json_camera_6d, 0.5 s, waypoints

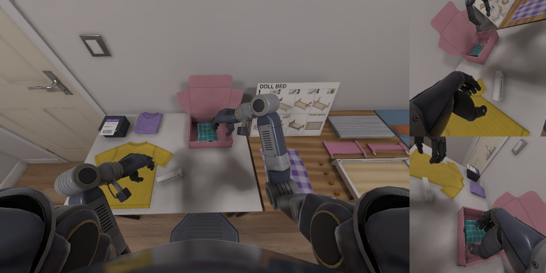R 74 -23 632, -2 54 84, -88 -41 24, 44, tips 15 18 124, 21 76 126, 4 77 125, -12 76 122, -28 79 109. L -237 147 568, 0 56 83, -51 72 -48, 39, tips 15 -20 125, 21 -74 126, 4 -74 126, -13 -74 122, -28 -76 110. Base. Head 0 56. Camera 1486, 0 -56 -83
{"right": {"position": [0.074, -0.023, 0.632], "rotation": [-0.475, 0.735, -0.484, -0.880, -0.412, 0.238], "gripper": 0.044, "thumb": [0.015, 0.018, 0.124], "index": [0.021, 0.076, 0.126], "middle": [0.004, 0.077, 0.125], "ring": [-0.012, 0.076, 0.122], "little": [-0.028, 0.079, 0.109]}, "left": {"position": [-0.237, 0.147, 0.568], "rotation": [0.861, 0.420, -0.285, -0.508, 0.715, -0.480], "gripper": 0.039, "thumb": [0.015, -0.020, 0.125], "index": [0.021, -0.074, 0.126], "middle": [0.004, -0.074, 0.126], "ring": [-0.013, -0.074, 0.122], "little": [-0.028, -0.076, 0.110]}, "base": [0.000, 0.000, 0.000], "head": [0.000, 0.978]}

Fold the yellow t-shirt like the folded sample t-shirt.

{"right": {"position": [0.133, 0.080, 0.564], "rotation": [-0.763, 0.539, -0.356, -0.646, -0.634, 0.425], "gripper": 0.044, "thumb": [0.015, 0.017, 0.124], "index": [0.021, 0.076, 0.126], "middle": [0.004, 0.076, 0.125], "ring": [-0.012, 0.076, 0.122], "little": [-0.027, 0.079, 0.109]}, "left": {"position": [-0.237, 0.147, 0.568], "rotation": [0.861, 0.420, -0.285, -0.508, 0.716, -0.479], "gripper": 0.039, "thumb": [0.015, -0.020, 0.125], "index": [0.021, -0.074, 0.125], "middle": [0.004, -0.073, 0.126], "ring": [-0.012, -0.074, 0.122], "little": [-0.028, -0.076, 0.110]}, "base": [0.000, 0.000, 0.000], "head": [0.000, 0.978]}
